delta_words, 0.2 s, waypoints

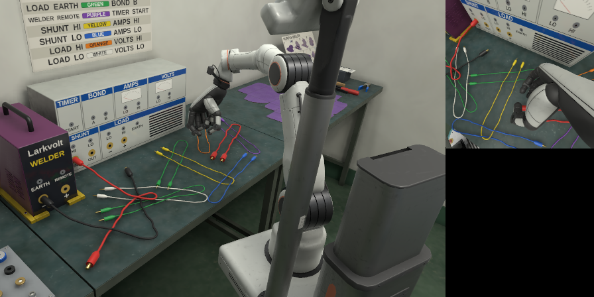R -18 615 1194, 15 80 -58, -77 47 44, 16, tips 24 40 155, 24 93 157, 9 62 106, -14 57 94, -30 56 85. Base. Camera 717, 4 49 87, 100 -8 0

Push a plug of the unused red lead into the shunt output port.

R right 23 down 13 away 18 tipaway 1 ccw 7 tipleft 10 close 1t500500500i500500500m500500499r500500500l500500500 B500500500
